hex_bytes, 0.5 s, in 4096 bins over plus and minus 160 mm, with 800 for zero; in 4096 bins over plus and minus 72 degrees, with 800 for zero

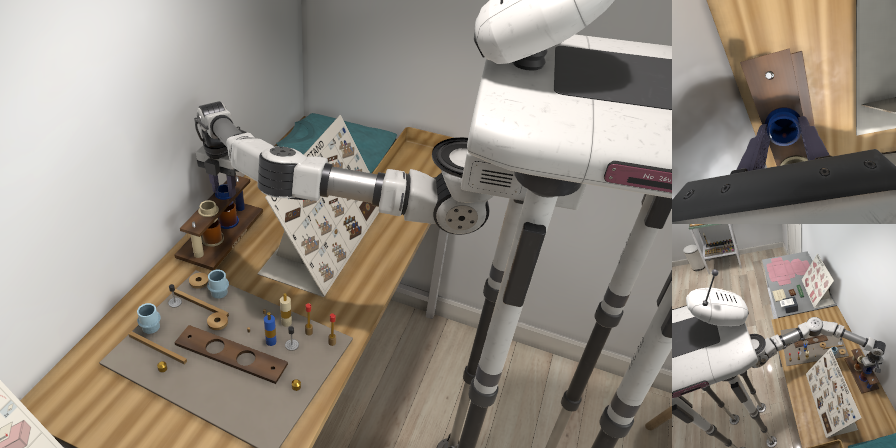R -287 992 1339, 2 100 1, 91 -1 -41, 41. Base. Camera 1126, 1 64 77, 100 -1 0

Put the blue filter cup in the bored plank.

8027FF80080080080085D800800800
